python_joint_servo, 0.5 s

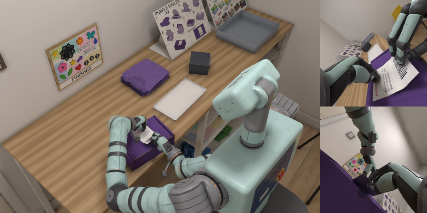R joints 17 4 -61 100 71 88 -126, 431 15 901, 85 -12 -50, 50 -7 86, 0, tips 15 35 104, 20 42 104, 4 43 104. L joints 50 27 -37 85 96 -73 -17, 511 0 887, 4 -21 -98, -19 96 -21, 0, tips 12 -50 99, 18 -38 103, 3 -39 103. Torso joints 258. Base. Camera -150 580 1974, 47 -49 -73, -72 -69 0
right.servo_j([0.295, 0.069, -1.056, 1.752, 1.239, 1.544, -2.204])
right.gripper.move(0.000)
right.move_thumb(0.015, 0.035, 0.104)
right.move_index(0.020, 0.042, 0.104)
right.move_middle(0.004, 0.043, 0.104)
left.servo_j([0.873, 0.464, -0.649, 1.486, 1.667, -1.269, -0.293])
left.gripper.move(0.000)
left.move_thumb(0.012, -0.050, 0.099)
left.move_index(0.018, -0.038, 0.103)
left.move_middle(0.003, -0.039, 0.103)
torso.move(0.258)
base.move(0.000, 0.000, 0.000)

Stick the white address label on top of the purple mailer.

right.servo_j([0.297, 0.067, -1.055, 1.750, 1.240, 1.544, -2.206])
right.gripper.move(0.001)
right.move_thumb(0.015, 0.031, 0.104)
right.move_index(0.020, 0.046, 0.104)
right.move_middle(0.004, 0.047, 0.105)
left.servo_j([0.870, 0.464, -0.650, 1.479, 1.668, -1.270, -0.299])
left.move_thumb(0.013, -0.048, 0.101)
left.move_index(0.018, -0.038, 0.100)
left.move_middle(0.003, -0.038, 0.103)
